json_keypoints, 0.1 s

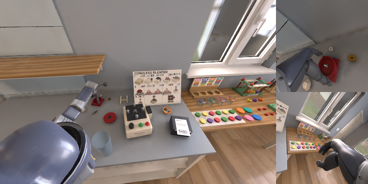R 478 -319 339, 34 -3 -94, 94 -8 34, 26, tips 15 26 125, 24 68 126, 6 67 125, -10 40 66, -21 39 60. L 480 680 52, 0 0 -100, -43 -90 0, 96, tips 15 11 123, 23 -100 126, 6 -104 126, -10 -40 66, -22 -39 60. Base. Head 30 39. Camera 107 43 656, 67 38 -64, 50 -87 0
{"right": {"points": [436.6, -315.7, 451.4, 455.9, -316.9, 330.7, 499.3, -320.7, 346.6], "thumb": [15.0, 26.0, 124.8], "index": [23.9, 67.6, 125.7], "middle": [6.1, 67.1, 125.2], "ring": [-9.7, 40.4, 65.8], "little": [-21.0, 38.6, 59.8]}, "left": {"points": [479.7, 680.3, 172.3, 454.7, 627.7, 52.5, 504.3, 732.6, 52.2], "thumb": [15.1, 10.6, 123.4], "index": [23.4, -100.2, 126.1], "middle": [6.1, -104.3, 125.6], "ring": [-9.8, -40.2, 66.1], "little": [-21.5, -38.8, 59.8]}, "base": [0.0, 0.0, 0.000], "head": [0.518, 0.689]}

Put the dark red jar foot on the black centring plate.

{"right": {"points": [436.5, -315.9, 451.3, 455.7, -317.1, 330.6, 499.3, -320.8, 346.5], "thumb": [14.9, 25.8, 125.4], "index": [24.2, 68.4, 125.8], "middle": [6.0, 66.8, 125.1], "little": [-20.8, 38.6, 59.9]}, "left": {"points": [480.0, 680.5, 156.2, 454.5, 628.0, 36.4, 504.9, 732.5, 36.1], "thumb": [15.1, 11.0, 123.9], "index": [23.8, -103.4, 125.2], "middle": [6.0, -104.5, 125.6], "ring": [-9.8, -40.0, 66.0], "little": [-21.1, -39.3, 59.5]}, "base": [0.1, 0.0, 0.000]}
